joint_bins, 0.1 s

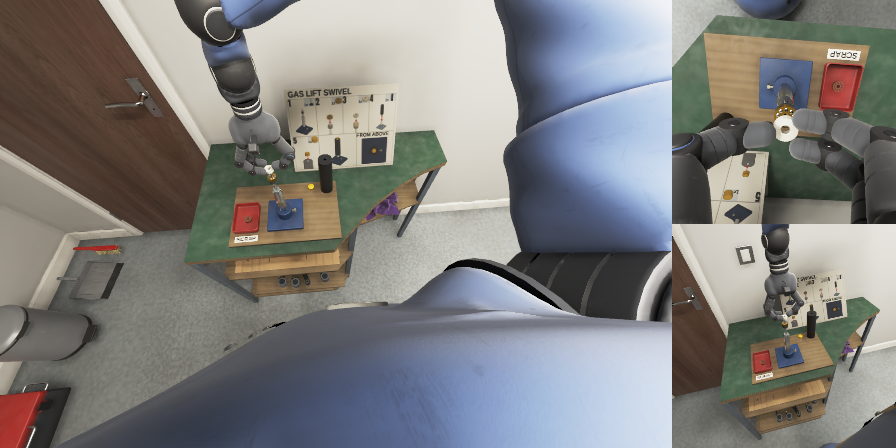R joints 112 17 -109 119 -69 12 111, 600 42 266, 0 1 -100, 17 99 1, 13, tips 0 -19 158, 15 17 161, -15 16 160. Torso joints 745. Base. Camera 120 -21 763, 46 -13 -88, -26 -96 0

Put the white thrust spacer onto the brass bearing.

127 128 128 128 128 127 128 0 128 128 128 128 128 128 128 128 128 128 128 128 128
